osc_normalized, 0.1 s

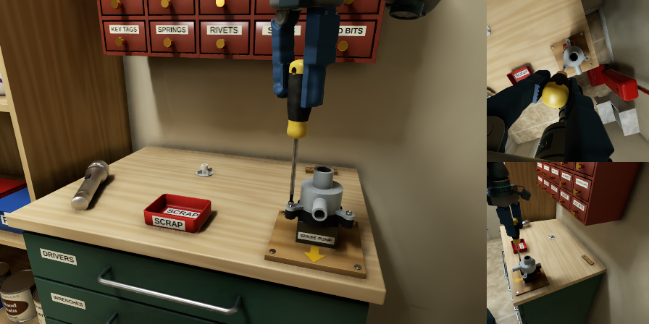R 390 -443 236, 6 -4 -100, -88 -48 -4, 31. Camera 15 -307 284, 93 -13 -34, -13 -99 3

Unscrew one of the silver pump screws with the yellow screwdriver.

[0.009, 0.010, 0.014, 0.008, 0.002, -0.163, 0.52]
